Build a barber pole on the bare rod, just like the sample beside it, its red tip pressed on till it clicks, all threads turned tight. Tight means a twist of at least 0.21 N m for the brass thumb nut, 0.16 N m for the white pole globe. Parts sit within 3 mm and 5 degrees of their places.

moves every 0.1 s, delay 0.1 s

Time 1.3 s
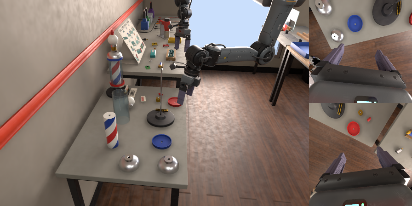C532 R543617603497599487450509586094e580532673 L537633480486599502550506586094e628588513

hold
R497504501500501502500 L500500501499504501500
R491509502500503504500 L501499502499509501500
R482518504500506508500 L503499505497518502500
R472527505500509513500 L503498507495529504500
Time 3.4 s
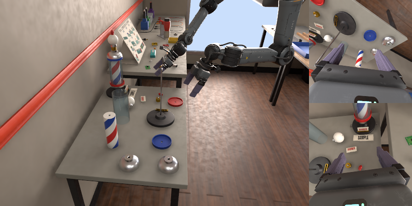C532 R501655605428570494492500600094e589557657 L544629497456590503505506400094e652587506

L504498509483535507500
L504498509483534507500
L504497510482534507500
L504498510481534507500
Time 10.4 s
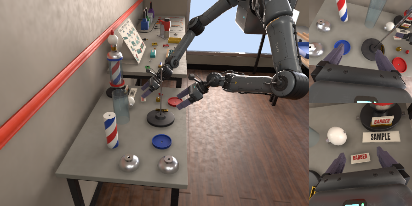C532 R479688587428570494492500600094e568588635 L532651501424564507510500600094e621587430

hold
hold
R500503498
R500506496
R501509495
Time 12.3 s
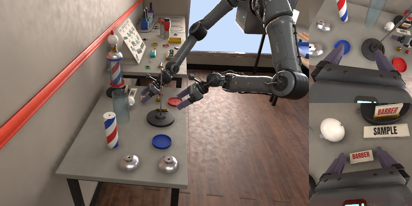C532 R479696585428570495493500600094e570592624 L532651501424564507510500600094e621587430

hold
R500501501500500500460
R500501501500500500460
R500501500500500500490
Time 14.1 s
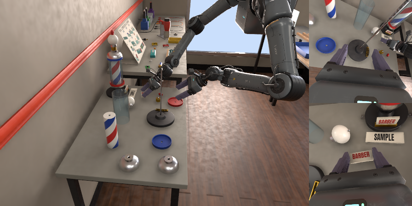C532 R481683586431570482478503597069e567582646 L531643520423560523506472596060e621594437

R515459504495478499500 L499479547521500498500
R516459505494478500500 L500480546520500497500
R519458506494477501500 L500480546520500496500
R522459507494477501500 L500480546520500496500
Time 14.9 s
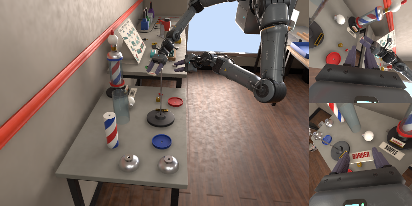C532 R499647591457561433423515563069e574555677 L531624562429544555499421562028e616607456

R528466503491480505500 L500486531514502495500
R531468500491480505500 L501489523510502496500
R532470497491481505500 L500493515506501498500
R530472492491482505500 L501496509503500499500
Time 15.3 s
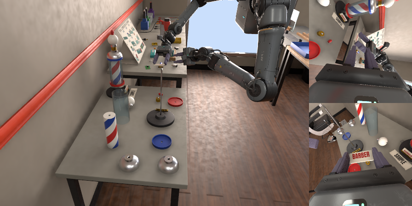C532 R512632592476549416408515535069e581549684 L531618574433537564495411546028e614610463

R528476489491484505500 L501499503502500499500
R524481486491486504500 L500499500
R520485485492489504500
R514490487494492503500
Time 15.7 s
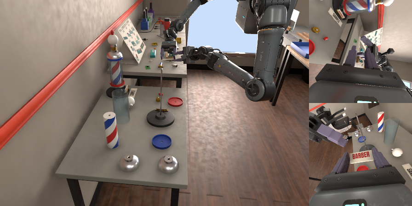C532 R524623587493536407401511512069e582548686 L531618576433536565494410544028e614610464

R508494491496494502500
R503497495
R501499498499499501500
hold
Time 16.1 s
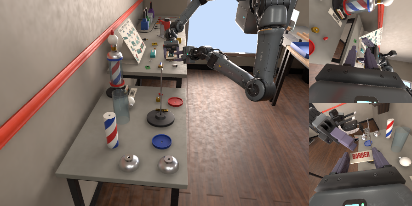C532 R527620584499531405400509504069e581548685 L531618576433536565494410544028e614610464

hold
hold
L497502502501500500500
L494504504503500500500
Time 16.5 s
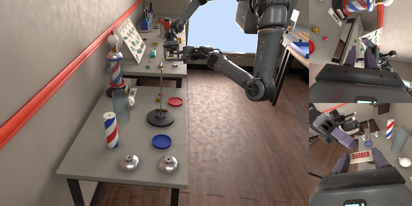C532 R527620584499530405400508504069e581548685 L531618576433536565494410543028e613610464

L490506508504500500500
L488507511503499500500
L489506511
L491505510
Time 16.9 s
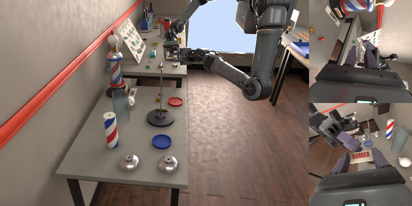C532 R527620584499530405400508504069e581548685 L526621581433533566493408539028e611612468

L493503507
L495502504
hold
hold
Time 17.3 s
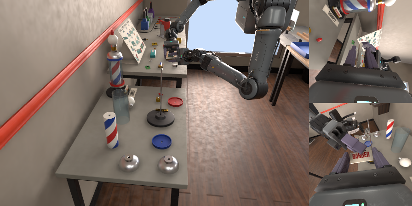C532 R527620584499530405400508504069e581548685 L524622583433533566493408539028e609612470

L500500500500500500472
hold
hold
hold
hold
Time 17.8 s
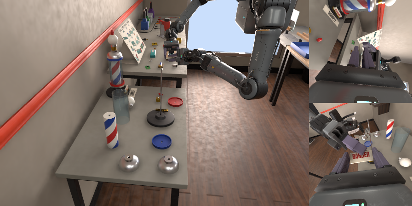C532 R527620584499530405400508504069e581548685 L524622583433533566493408539008e609612470

L500499500
hold
hold
R500500500500500500521
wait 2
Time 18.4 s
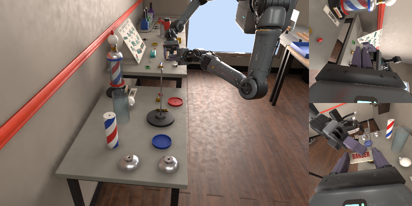C532 R527620584499531405400509504069e581548685 L524622583433534566493408540007e609612470

hold
hold
hold
hold
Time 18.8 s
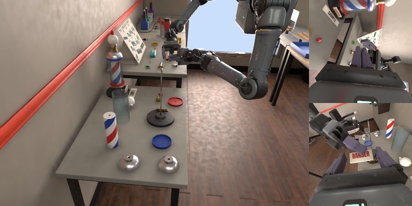C532 R527620584499531405400509504090e581548685 L524622583433533566493408539007e609612470

hold
R500498507 L500501498
R500496514 L500501496
R500494518 L500502494499500501500
R499494517 L499505490497500501500
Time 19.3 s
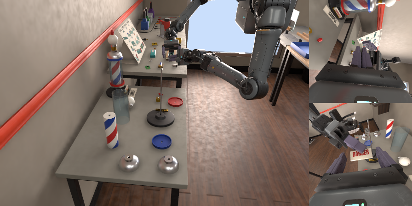C532 R527619588499531405400509504090e583546687 L524622581433533566494408539007e609612469

R500496512 L497511482491499503500
R500498506 L495518476485498505500
L492526472478499506500
L489533470473499506500
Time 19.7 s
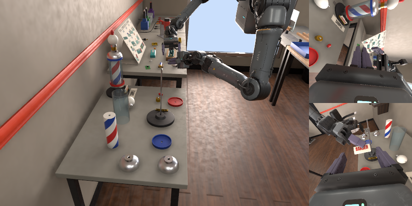C532 R527617592499531405400509504090e585545688 L522628573430540559498416555007e609610464

L487537472473499506500
L488539475473499505500
L488540477473500503500
L488540479472501502500
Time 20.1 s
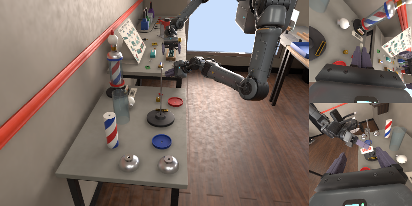C532 R527617592499531405400509504090e585545688 L517645561425555538503446584007e605610465

L489540480472502501500
L491541482473503500500
L492542484474503498500
L493541486474503497500
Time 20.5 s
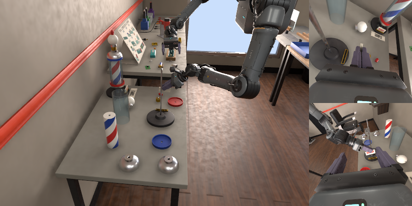C532 R527617592499531405400509504090e585545688 L512664552426565515507485599007e596610472

L495536490477503497500
L497530493481503496500
L499523495486502496500e486499515
L500516497490502498500e487498510
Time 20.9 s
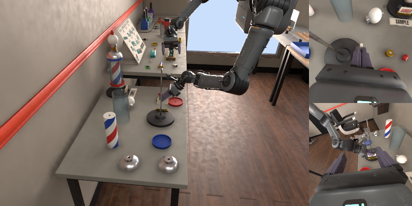C532 R527617593499531405400509504090e585545688 L510679548430571496512518598007e589610481

L500509499495501499500e493498505
L500504499498500499500
hold
hold
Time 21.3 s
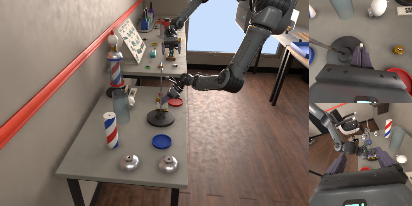C532 R527617593499531405400509504090e585545688 L510682547431572491513525596007e587610482

hold
L501502499
L501504498
L501505498
L501506499
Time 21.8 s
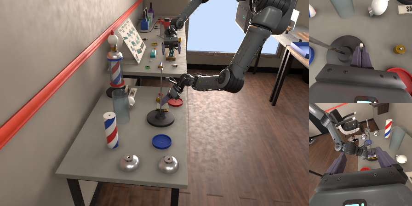C532 R527617592499531405400509504090e585545688 L510683546431572491513524596007e588610482

L500505500
L500504500
L500503501
L500503501
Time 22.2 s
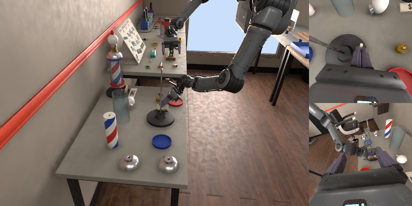C532 R527617592499531405400509504090e585545688 L510686546431572491513524596007e588610483

L498502502
L497501502
L497501502501500500500
L497501502502501500500
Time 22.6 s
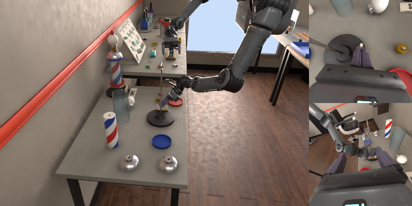C532 R527617593499531405400509504090e585545688 L509686547431572491513524596007e588610484

L499501500506501501500
L499500497511500501500
L500500496513501502500
R500500500 L500501497513501502500
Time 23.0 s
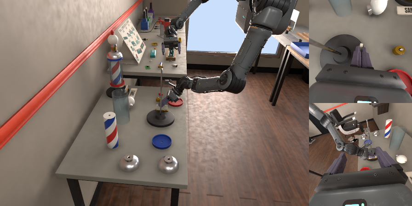C532 R527617593499531405400509504090e585545688 L509686547430571500513513598007e591611479

L501502497510500501500
L501503497506500501500
L501503498
L501503498500499500500
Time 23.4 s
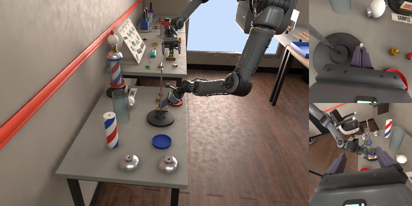C532 R527617593499531405400509504090e585545688 L509687546428569511514499599007e594611475

hold
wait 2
L501501498499500500520
hold
hold
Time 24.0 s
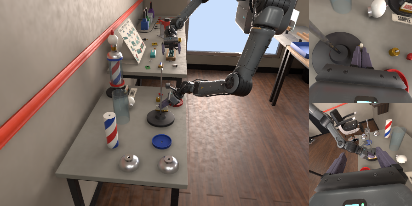C532 R527617593499531405400509504090e585545688 L509688546428569510513500599007e594611476

hold
hold
hold
hold
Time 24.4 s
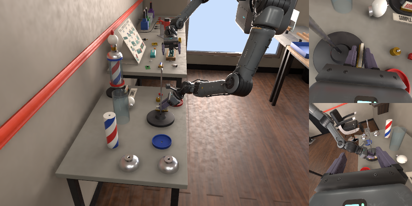C532 R527617593499531405400509504090e585545688 L509688545428569509513500599027e594611475

hold
L503496500
L506492500
L511486500
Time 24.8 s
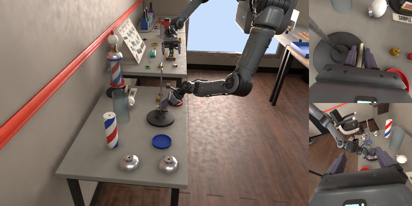C532 R527617593499531405400509504090e585545688 L510687545428569509513500599027e595611474

L515481498500499500540
L520478492500497501540
L524478484499495502540e513498484
L524481473499494502540e514497482
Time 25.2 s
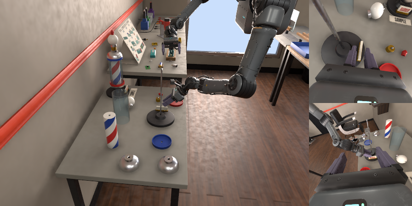C532 R527617593499531405400509504090e585545688 L518678543427568507510500600027e599610468

L520483464499492503540
L514485456498491504532
L510488453498491504500
L506491451499492503500
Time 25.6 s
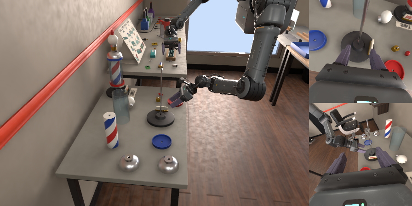C532 R527617593499531405400509504090e585545688 L526671526424565497498502600068e604607457

L503492449499492503500
L501493448499491504500
L500495449499491504500
L499496449499492504500
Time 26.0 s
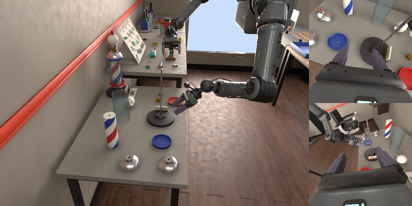C532 R527617593499531405400509504090e585545688 L528668504422561486485503599068e608600445

L497497449499492504500
L496499449498491505500
L496500449498491505500
L495501449499492504500
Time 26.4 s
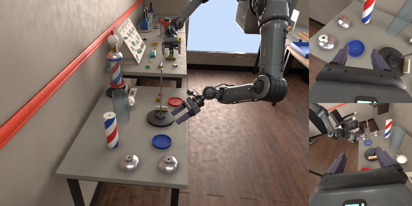C532 R527617593499531405400509504090e585545688 L527667481421555475472504596068e610594437

L494503449499493504500
L493506450499492505500
L493508453499492505500e498492492
L493510455499493504500
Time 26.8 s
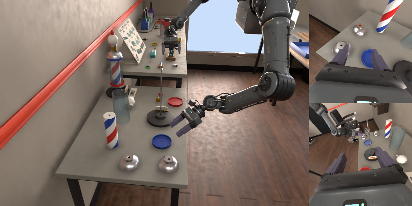C532 R527617593499531405400509504090e585545688 L524668459421550465461502592068e610588432

L492513459499493504500
L493516467499494504500
L494518476500495503500
L495516485500496502500
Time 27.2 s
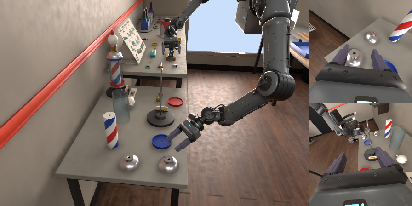C532 R527617593499531405400509504090e585545688 L521675442421544457452501588068e610590433

L497512492
L499507497500499501500
L500503498
hold
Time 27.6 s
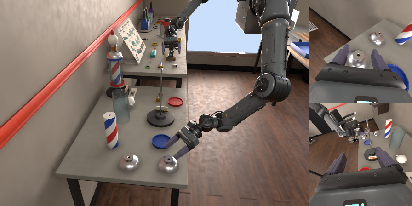C532 R527617593499531405400509504090e585545688 L519679439422542454449500586068e609593436

L499500500
hold
hold
L499504499
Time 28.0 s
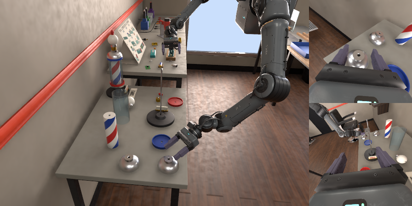C532 R527617593499531405400509504090e585545688 L519679439422542454449500586068e609593436

L497509498
L494514497
L493517496500499500500
L495513497
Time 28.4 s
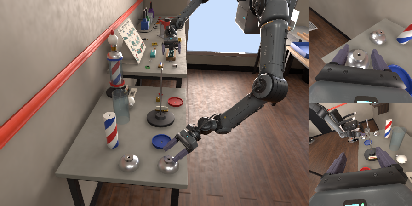C532 R527617593499531405400509504090e585545688 L517684437422542454449500586068e608597440

L498508498
L499503499
hold
hold
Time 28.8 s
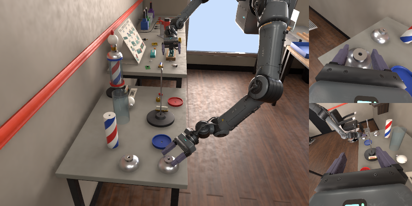C532 R527617593499531405400509504090e585545688 L516687437422542454449500586068e607598442

L500500500500500500460
L500500499500500500460
L500500500500500500460
L500500500500500500460
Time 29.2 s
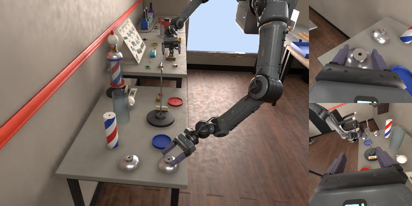C532 R527617593499531405400509504090e585545688 L516687437422542454449500586056e607598442

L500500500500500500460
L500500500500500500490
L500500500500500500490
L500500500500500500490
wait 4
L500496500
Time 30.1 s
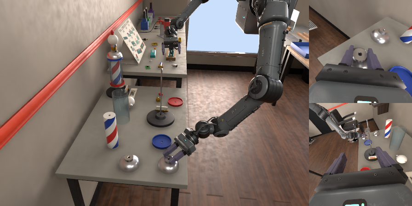C532 R527617593499531405400509504090e585545688 L516687437422542454449500586041e607598442

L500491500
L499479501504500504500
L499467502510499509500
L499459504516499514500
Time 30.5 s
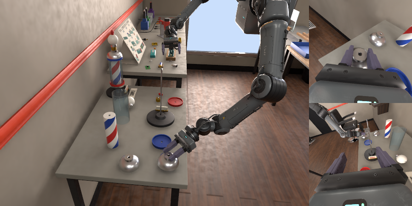C532 R527617593499531405400509504090e585545688 L516678437420541456448490585041e609593436

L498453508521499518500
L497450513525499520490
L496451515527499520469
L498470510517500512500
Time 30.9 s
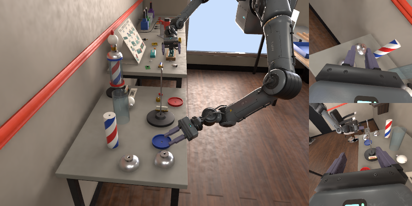C532 R527617593499531405400509504090e585545688 L515657442410530468456447572031e614583427

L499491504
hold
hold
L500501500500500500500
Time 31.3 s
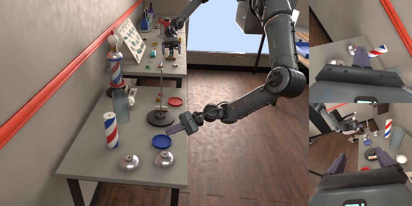C532 R527617593499531405400509504090e585545688 L515655443409529469458442570000e614583426

hold
L500500500500500500540
L500503500498500499540
L500509501495501496540
L500518503489502493540
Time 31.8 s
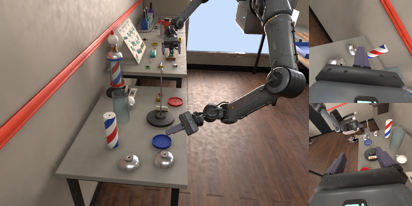C532 R527617593499531405400509504090e585545688 L515656443410529469457444571000e614583427

L500526503484503490540
L501532504482504487540
L501533504481505486536
L501530503482505487500
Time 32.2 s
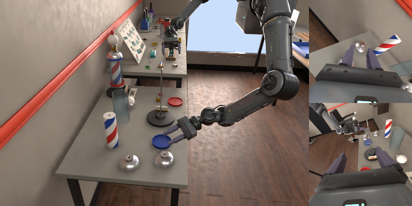C532 R527617593499531405400509504090e585545688 L515668445413536465454471584054e611590433

L501526503485504489500
L501520503489503492500
L500513502493503494500
L500508500496502496500
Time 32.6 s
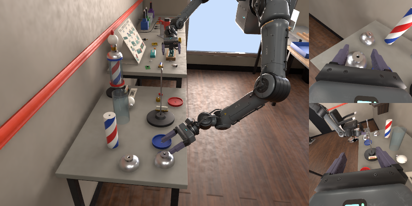C532 R527617593499531405400509504090e585545688 L515678446417541463457496590068e609594437

L500504499498500498500
L500501501499500499500
L500500501
hold
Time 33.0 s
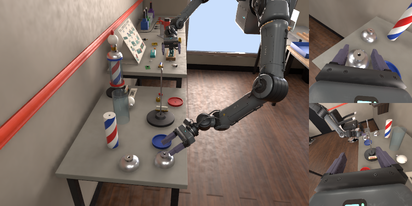C532 R527617593499531405400509504090e585545688 L515680446418542462458500591068e609594438

hold
L498504499
L496510498
L494513498
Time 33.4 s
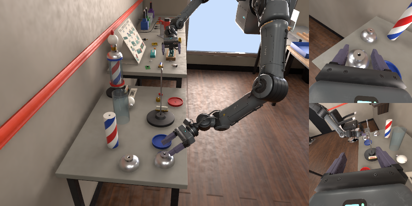C532 R527617593499531405400509504090e585545688 L515681446418543462459500591068e608596439

L493514497
L495512498
L497508498
L498504499
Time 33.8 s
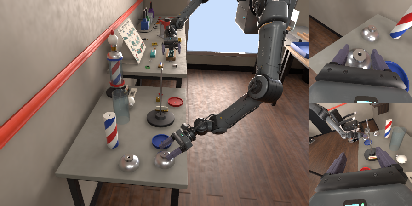C532 R527617593499531405400509504090e585545688 L512687445418542462458500591068e606598443

hold
hold
L501500500500500500460
L501500500500500500460
